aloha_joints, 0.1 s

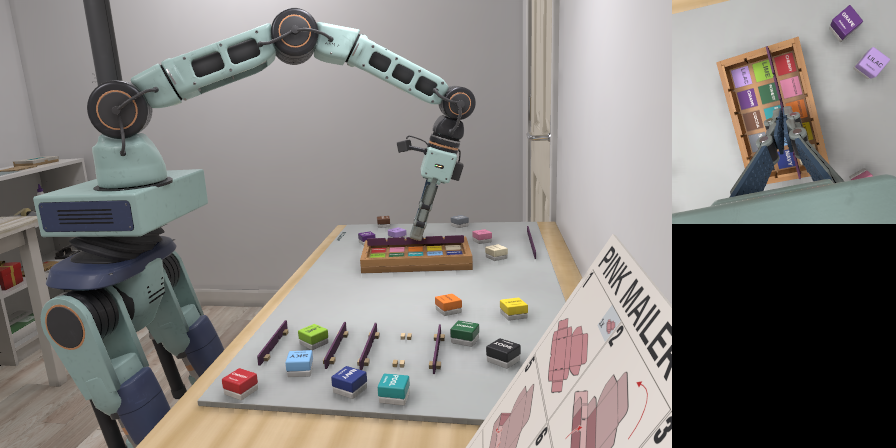R joints -26 67 -12 55 15 78 7, 558 220 71, -32 -5 -95, -13 99 -1, 2. Torso joints 423. Base. Camera 711 -984 401, -26 93 -24, 97 25 -8
[-0.458, 1.170, -0.207, 0.960, 0.253, 1.357, 0.125, 0.01, 0.423, 0.000, 0.000, 0.000]

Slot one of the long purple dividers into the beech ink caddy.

[-0.456, 1.182, -0.205, 0.957, 0.254, 1.346, 0.124, 0.00, 0.423, 0.000, 0.000, 0.000]
